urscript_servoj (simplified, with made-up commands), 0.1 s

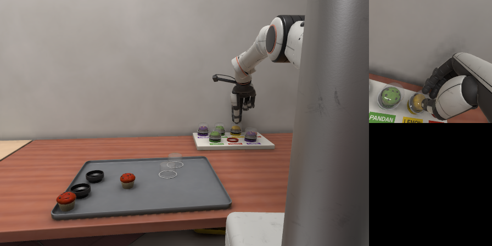R joints -3 63 40 -28 43 14, 955 32 898, 8 -2 -100, 97 -21 8, 8, tips 21 51 176, 34 81 178, 9 81 178, -15 57 94, -30 56 85. Torso joints 491. Base. Camera -214 249 1143, 97 2 -22, 3 -100 0
servoj([-0.0570, 1.1044, 0.7017, -0.4910, 0.7541, 0.2477])
rq_move(239)
set_thumb([0.021, 0.051, 0.176])
set_index([0.034, 0.081, 0.178])
set_middle([0.009, 0.081, 0.178])
set_ring([-0.015, 0.057, 0.094])
set_little([-0.030, 0.056, 0.085])
set_torso([0.491])
set_base([0.000, 0.000, 0.0000])

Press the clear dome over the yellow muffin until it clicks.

servoj([-0.0567, 1.1183, 0.6990, -0.4935, 0.7519, 0.2517])
rq_move(227)
set_thumb([0.022, 0.046, 0.176])
set_index([0.034, 0.088, 0.178])
set_middle([0.009, 0.089, 0.178])
set_little([-0.030, 0.056, 0.084])
set_torso([0.490])
